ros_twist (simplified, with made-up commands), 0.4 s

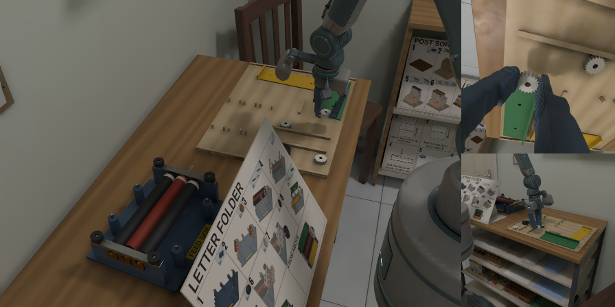R 394 -387 63, 4 -19 -98, 100 -3 5, 27. Base. Camera 229 678 816, 29 -70 -65, -93 -36 -3

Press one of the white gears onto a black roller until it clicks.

twist: {linear: {x: 0.106, y: 0.138, z: 0.028}, angular: {x: 0.70, y: -0.24, z: 0.39}}
gripper: {position: 0.016}
cmd_vel: {linear: {x: 0.000, y: 0.000}, angular: {z: 0.000}}
